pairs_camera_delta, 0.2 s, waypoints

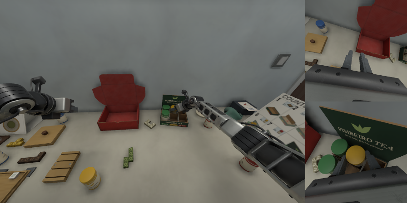R 167 51 755, -37 24 90, 85 -30 43, 55. L -360 36 450, -10 19 98, 99 -7 11, 22. Base. Camera 1359, 0 -83 -56

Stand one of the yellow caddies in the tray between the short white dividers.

R: position x=+0 y=+2 z=+1 rotation rx=+0.2 ry=+0.1 rz=+0.1 grip=+4 | L: position x=+0 y=+0 z=+0 | base forward=+0 left=+0 turn_left=+0.0
